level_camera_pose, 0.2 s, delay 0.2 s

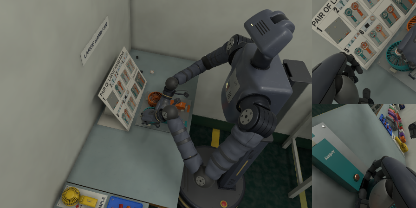R 96 1144 854, -21 98 1, -21 -4 -98, 11, tips 17 29 106, 18 64 107, 6 45 63, -10 43 56, -22 41 51. L 30 1032 737, -3 100 2, 82 3 -57, 21, tips 17 -22 107, 17 -72 108, 6 -43 74, -10 -40 66, -21 -39 60. Base. Camera 1169, 4 76 64, 100 -6 0
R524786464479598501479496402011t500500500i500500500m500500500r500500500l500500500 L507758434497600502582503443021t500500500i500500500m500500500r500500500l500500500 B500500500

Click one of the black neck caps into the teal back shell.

R524786464479598501479497402008t500501499i500499499r499500500 Lt499500499l501500500
